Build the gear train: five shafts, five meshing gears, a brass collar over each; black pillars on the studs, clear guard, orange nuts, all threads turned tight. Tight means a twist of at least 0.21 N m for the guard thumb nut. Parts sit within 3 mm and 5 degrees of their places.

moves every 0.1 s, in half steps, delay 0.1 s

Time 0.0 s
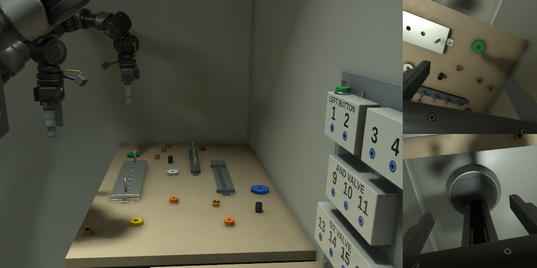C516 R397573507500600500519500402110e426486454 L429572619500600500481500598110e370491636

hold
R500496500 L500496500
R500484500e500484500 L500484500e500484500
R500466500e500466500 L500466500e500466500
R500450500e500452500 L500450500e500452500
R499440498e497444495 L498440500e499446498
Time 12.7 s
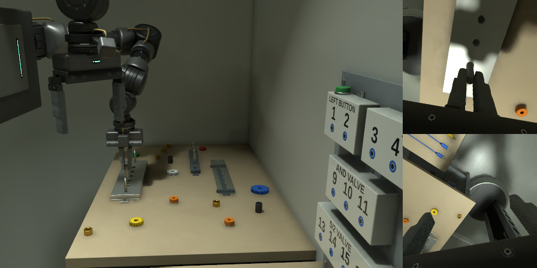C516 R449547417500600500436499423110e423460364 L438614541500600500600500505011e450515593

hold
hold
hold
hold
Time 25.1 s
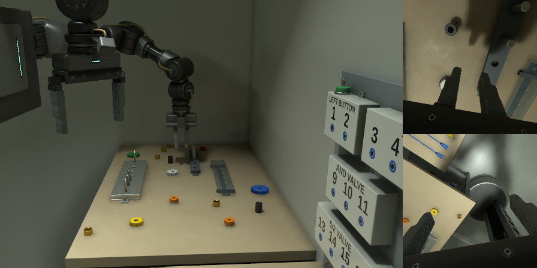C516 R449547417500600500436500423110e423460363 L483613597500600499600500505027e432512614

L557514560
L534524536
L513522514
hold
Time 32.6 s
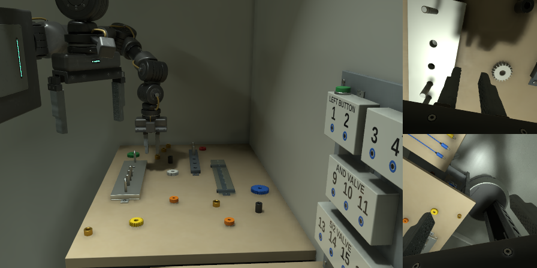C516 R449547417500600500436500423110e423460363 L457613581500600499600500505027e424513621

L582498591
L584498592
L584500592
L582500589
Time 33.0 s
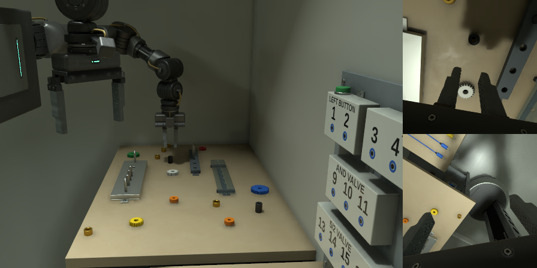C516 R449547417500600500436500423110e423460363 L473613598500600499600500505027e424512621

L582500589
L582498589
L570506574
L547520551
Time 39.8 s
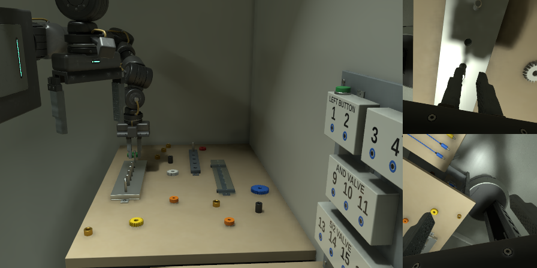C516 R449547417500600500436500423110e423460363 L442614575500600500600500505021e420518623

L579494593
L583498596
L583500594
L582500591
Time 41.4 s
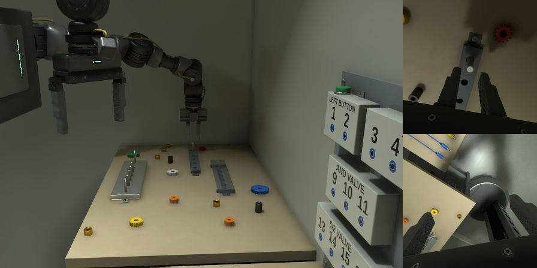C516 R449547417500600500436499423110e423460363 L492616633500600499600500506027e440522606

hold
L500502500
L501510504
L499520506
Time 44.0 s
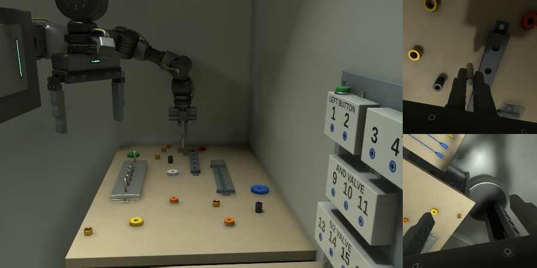C516 R449547417500600500436499423110e423460363 L479613623501600501600499506011e425516620

L413496420e442500535
L411498419e450496526
L411498419
L411498419
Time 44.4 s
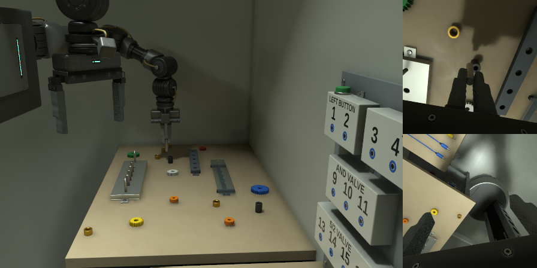C516 R449547417500600500436499423110e423460363 L464612607501600501600499506011e413514627

L413496420
L413498420
L413498420
L428506434
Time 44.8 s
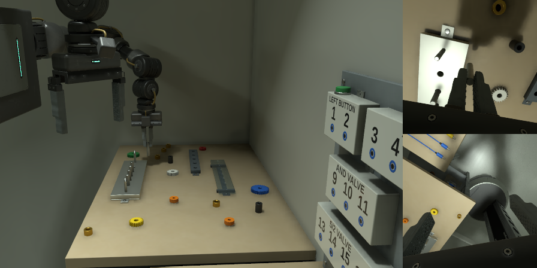C516 R449547417500600500436499423110e423460363 L447611592501600500600499506011e408515630

L453518457
L474524479
hold
hold
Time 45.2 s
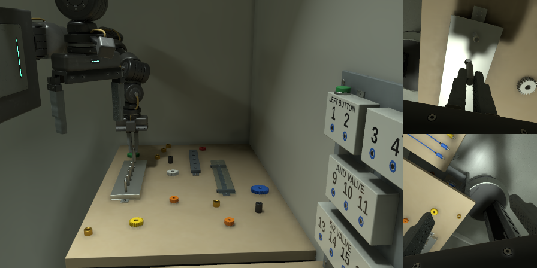C516 R449547417500600500436500423110e423460363 L437613583500600500600500506011e409517629

L500500500
hold
L500502498
L502514499
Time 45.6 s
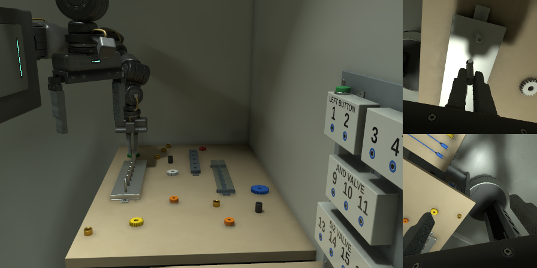C516 R449547417500600500436500423110e423460363 L437614583500600500600500506011e409517629

L503526497
L500530498
L500528498
L498524500
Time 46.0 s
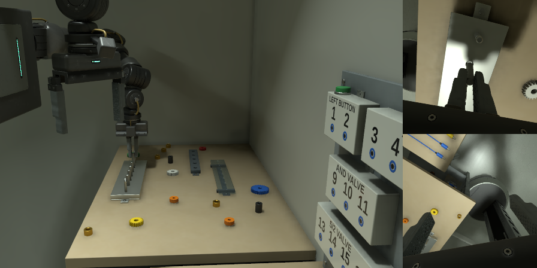C516 R449547417500600500436499423110e423460363 L437618582500600500600500506011e411519628

L500524500
L500516500
hold
hold
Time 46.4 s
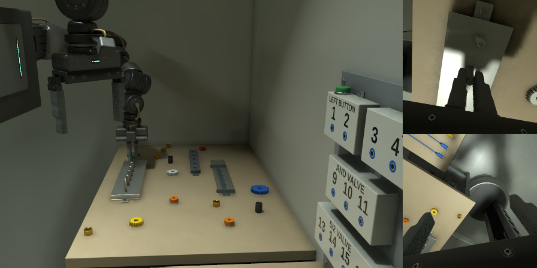C516 R449547417500600500436500423110e423460363 L437622582500600500600500506011e412521628

hold
L500504500500502500510
Le505498497
L500502500500500500500
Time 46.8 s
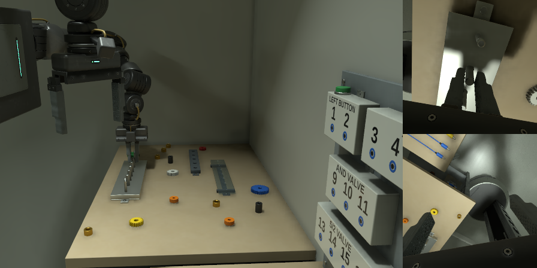C516 R449547417500600500436500423110e423460363 L437623582500600500600500505021e412521628

hold
L499496498
L499482498
L503464503500498500500
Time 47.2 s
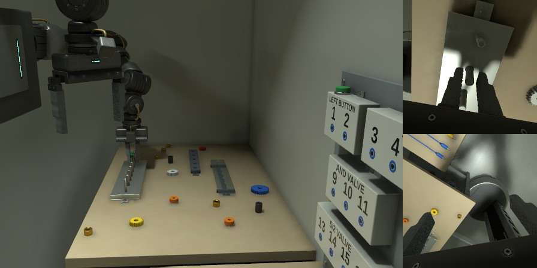C516 R449547417500600500436500423110e423460363 L437622582500600500600500505021e412521627

L516442517498486500500
L533434533494470499525
L554454555492450498500
L568486573490436498500
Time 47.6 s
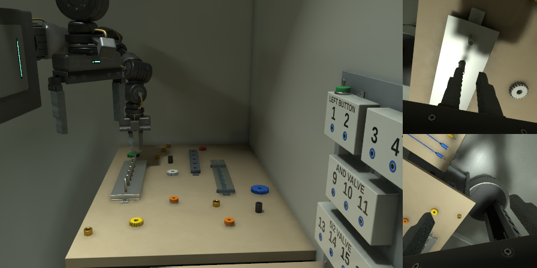C516 R449547417500600500436500423110e423460363 L441612586501600498598499518027e408517630

L578510582488430497500
L579516584489428495500e491500504
L582516583490428491500e502498500
L582514583492426490500e505502497
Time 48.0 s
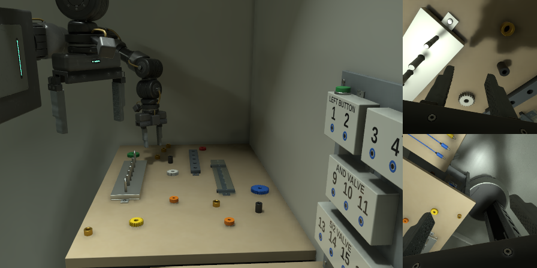C516 R449547417500600500436500423110e423460363 L455613601505600492580501560046e404516632

L580514583492426490500e512510495
L580514583494426490500e519512490
L580514583495428488500e528512489
L582514583497426487500
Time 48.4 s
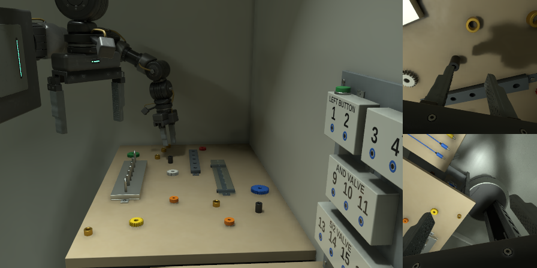C516 R449547417500600500436500423110e423460363 L470616617515598492544501590046e406517631

L582514583500426485500
L582514581500426485500
L582514581502426486500
L580516581503426486500
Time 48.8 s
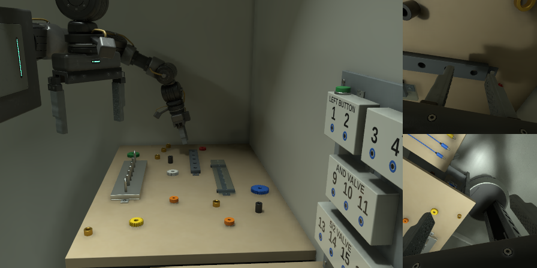C516 R449547417500600500436500423110e423460363 L486618633526597500497501600046e413520627

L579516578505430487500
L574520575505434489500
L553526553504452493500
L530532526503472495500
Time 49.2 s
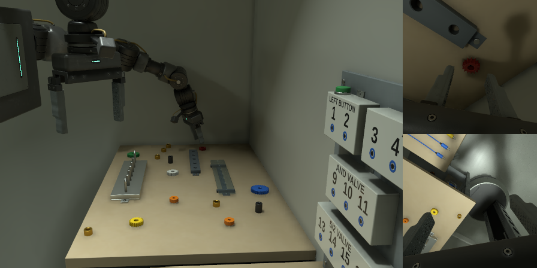C516 R449547417500600500436500423110e423460363 L500622648529594515453501588046e426528618

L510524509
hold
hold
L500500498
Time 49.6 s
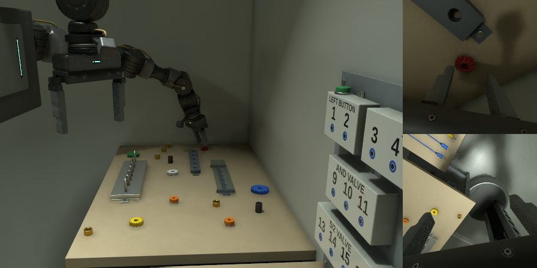C516 R449547417500600500436500423110e423460363 L502625650530594518447501585046e431533612

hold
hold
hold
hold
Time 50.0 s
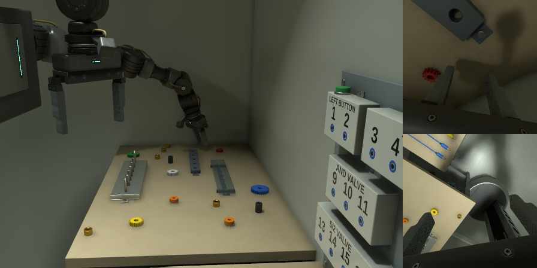C516 R449547417500600500436499423110e423460363 L502625650530594518447500585046e431533612

hold
L509488496
L520472493502504499500
L541448486503506495500
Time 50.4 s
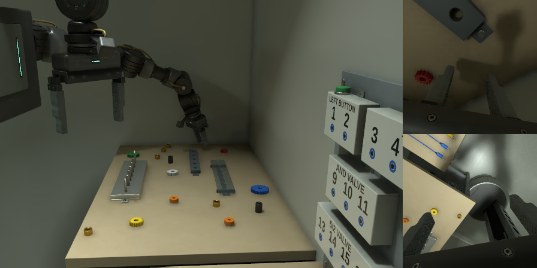C516 R449547417500600500436499423110e423460363 L503624650530594518447500585046e432533612

L553428480504510493500
L564414475504510491500e521452491
L567412474506510491500e522450485
L567412474506510491500
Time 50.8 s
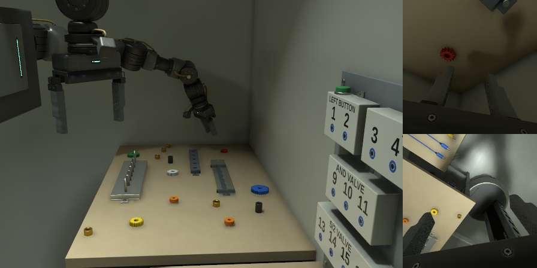C516 R449547417500600500436499423110e423460363 L513611646535592519452500588046e434527611

L563418479504510491500
L548450483504508493500
L532484490501506494500
L514502493
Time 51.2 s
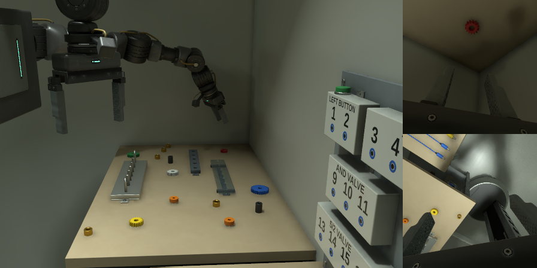C516 R449547417500600500436500423110e423460363 L524598642541589520457500590046e439519607

hold
L500500500
hold
hold
R500504500 L500504500
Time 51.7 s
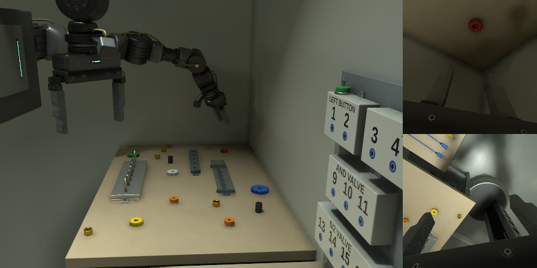C516 R449547417500600500436499423110e423460363 L525599642542589519458500591046e440520606

R500514500e499512498 L500516500e500514498
R500532500e498528500 L500532500e500530500
R500548500e499546498 L500548500e500546500
R500560500e502556499 L500558500e500556498
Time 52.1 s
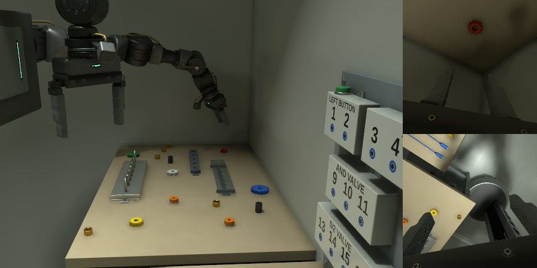C516 R449549417500600500436500423110e423463363 L525602642542589519458500591046e441523606

R500560500e503558497 L500560500e501558496
R500556498e500554498 L500556498e500556498
R500552500e499552498 L500552498e500552498
R498550500e499550498 L500550500e500552500
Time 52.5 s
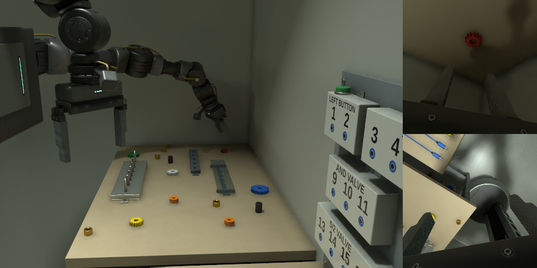C516 R449561417500600500436500423110e423473363 L525613642542589519458500591046e441534605

R498550500e499550498 L500550500e500550500
R500542500e494546499 L500542500e500546502
R500530500e494534499 L500528500e497534503
hold
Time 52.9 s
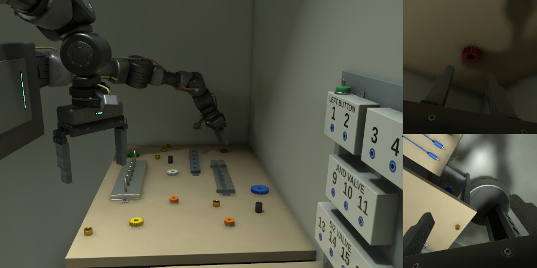C516 R449570417500600500436500423110e423483363 L525622642542589519458500591046e441543605

hold
L498500500
L498502500
hold
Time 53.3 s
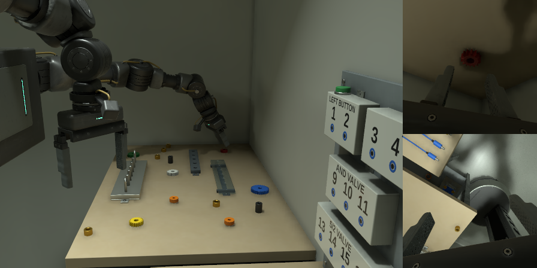C516 R449571417500600500436500423110e423485363 L525623642542589519458500591046e441545606

hold
L500508500500494500500
L499520498500486500500
L501532496500478500500
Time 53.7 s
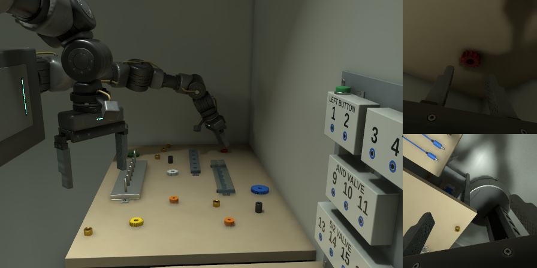C516 R449572417500600500436499423110e423485364 L525624642542589519457500590046e441545605

L501538496500476500500
L502530499502480500500
L500520498
L500506500
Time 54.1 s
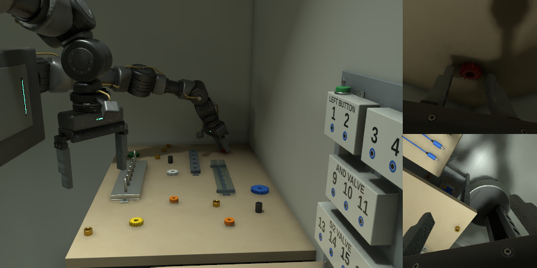C516 R449572417500600500436499423110e423485364 L526630641539589525445500584046e444550601

hold
hold
L500500500500500500460
L500500500500500500460
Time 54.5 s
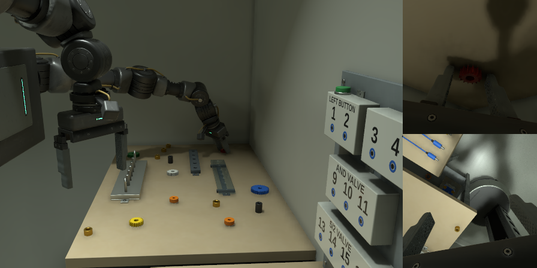C516 R449572417500600500436500423110e423485364 L525631641538589526444500583046e444551600

L500500500500500500460
L498500500500500500464
hold
hold
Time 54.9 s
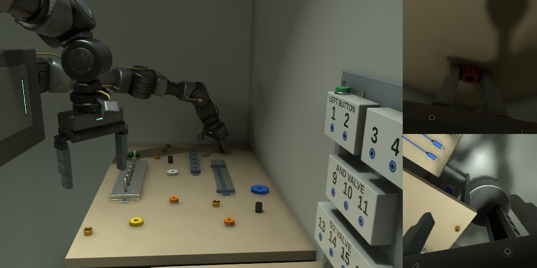C516 R449572417500600500436500423110e423485364 L526631641538589526444500583030e444551600

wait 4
R500496500 L500498500
R500488500e499488498 L500488500e500486500
R500472500e499472498 L500470500e500470500
R498454500e497456497 L500452500e500454502
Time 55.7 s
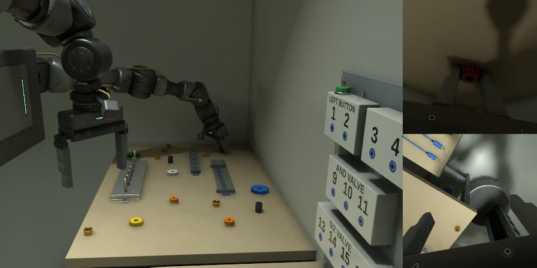C516 R449571417500600500436499423110e423484364 L525631641538589526444500583030e444550600

R498444500e494450499 L498444500e497448505
R498448500e496452499 L498448500e497450503
R500454500e499454498 L500452500e500454502
R500458500e500456498 L500456500e500458498
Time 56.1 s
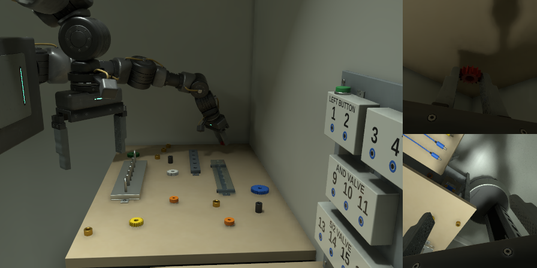C516 R449561417500600500436500423110e422476363 L525621641538589526444500583030e444541601

R502456500e500454498 L500456500e500456500
R500454500e500454498 L500456500e500454500
R500452500e499454498 L500452500e500454500
R498456500e499456498 L500456498e500456500
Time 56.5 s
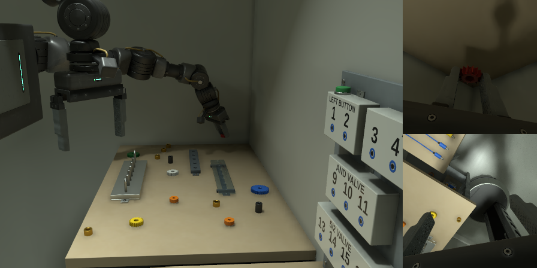C516 R449553417500600500436500423110e422467363 L525613641538589526444500583030e444533601

R500468500e502462499 L500466500e501464496
R500484500e505476497 Le503478495
Re507490498
hold
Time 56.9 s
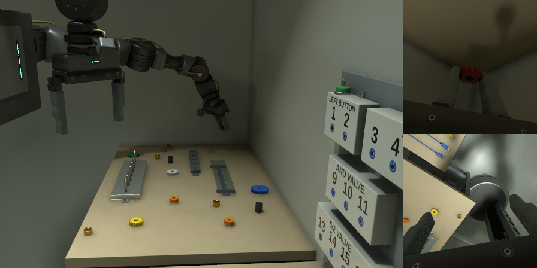C516 R449547417500600500436500423110e422460364 L525606641538589526444500583030e444526600

hold
L498498500
hold
L497488497500502500500
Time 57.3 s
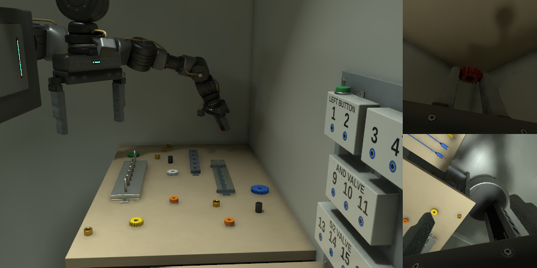C516 R449547417500600500436500423110e423460363 L526606641538589526444500583030e444526600

L495472495500504500500
L482468483498514500500
L458478464498528500500e422476587
L439490447500540500500
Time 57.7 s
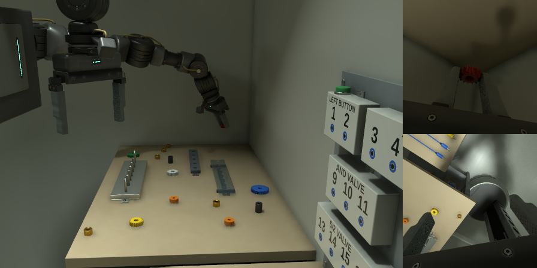C516 R449547417500600500436499423110e423460363 L525603640539589525447500585030e441522605

L424498435500550500500
L415504422498558500500
R500500498 L408512416498562501500
L407514412498566501500
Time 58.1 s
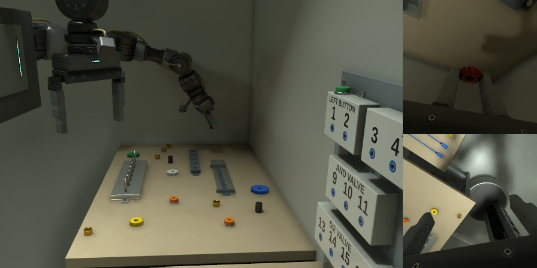C516 R449547417500600500436499423110e423460363 L511602629545588513474499597030e422519622

L408512414500566502500
L406512414498564500500
L406514414498564500500
L406514416498564501500
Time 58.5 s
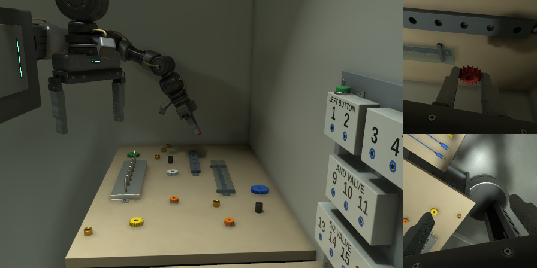C516 R449547417500600500436499423110e423460363 L494604612546589493516499599030e407518630

L406514414500566502500
L406514414500564502500
L406514414500564500500
L408512416500564500500
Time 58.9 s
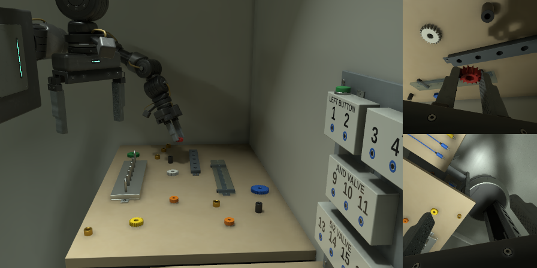C516 R449547417500600500436499423110e423460363 L477606596539589475554499584030e397518634

L408514416500564502500
L406514414498564501500e500496502
L408512416498562501500
L410510415500564502500
